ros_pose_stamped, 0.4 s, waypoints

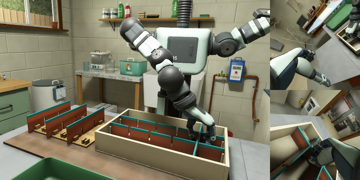R 577 33 61, 0 -2 -100, 8 100 -2, 13, tips 13 26 104, 18 52 105, 3 52 105, -11 52 102. L 468 283 312, 0 0 -100, -100 0 0, 81, tips 13 10 103, 18 -89 104, 3 -89 105, -11 -90 102. Base. Camera 1095 -84 334, -96 -14 -25, -15 99 3
right_pose: {position: {x: 0.5772, y: 0.0329, z: 0.0610}, orientation: {x: -0.040, y: -0.999, z: 0.010, w: 0.000}}
right_gripper: {position: 0.0132}
right_thumb: {thumb_x: 0.0127, thumb_y: 0.0263, thumb_z: 0.1042}
right_index: {index_x: 0.0175, index_y: 0.0521, index_z: 0.1053}
right_middle: {middle_x: 0.0032, middle_y: 0.0522, middle_z: 0.1049}
right_ring: {ring_x: -0.0106, ring_y: 0.0521, ring_z: 0.1019}
left_pose: {position: {x: 0.4683, y: 0.2829, z: 0.3122}, orientation: {x: 0.705, y: -0.709, z: 0.000, w: 0.001}}
left_gripper: {position: 0.0806}
left_thumb: {thumb_x: 0.0126, thumb_y: 0.0103, thumb_z: 0.1033}
left_index: {index_x: 0.0177, index_y: -0.0890, index_z: 0.1043}
left_middle: {middle_x: 0.0034, middle_y: -0.0895, middle_z: 0.1053}
left_ring: {ring_x: -0.0105, ring_y: -0.0901, ring_z: 0.1021}
base: {forward: 0.0000, left: 0.0000, turn_left: 0.000}

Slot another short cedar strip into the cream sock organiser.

right_pose: {position: {x: 0.5768, y: 0.0313, z: 0.0913}, orientation: {x: -0.040, y: -0.999, z: 0.010, w: 0.000}}
right_gripper: {position: 0.0192}
right_thumb: {thumb_x: 0.0127, thumb_y: 0.0237, thumb_z: 0.1042}
right_index: {index_x: 0.0175, index_y: 0.0546, index_z: 0.1053}
right_middle: {middle_x: 0.0032, middle_y: 0.0548, middle_z: 0.1049}
right_ring: {ring_x: -0.0106, ring_y: 0.0555, ring_z: 0.1019}
left_pose: {position: {x: 0.4683, y: 0.2831, z: 0.3121}, orientation: {x: 0.705, y: -0.709, z: -0.001, w: 0.001}}
